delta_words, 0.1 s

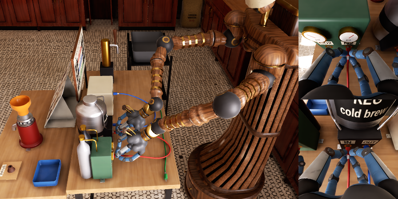R -129 1150 1236, -72 69 -6, 43 51 75, 13, tips 0 -17 178, 18 0 178, 0 16 178, -15 0 178. L -114 1150 1052, -71 70 -7, -56 -51 66, 15, tips 0 18 177, 17 0 177, 1 -17 177, -17 1 177. Base. Camera 1216, 2 59 80, 100 -4 0

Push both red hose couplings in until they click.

R down 1 tipaway 0 close 13t500519488i473500483m500473481r526500482 L right 0 tipaway 0 close 15t500498499i493500496m499508496r508499496 B500500500
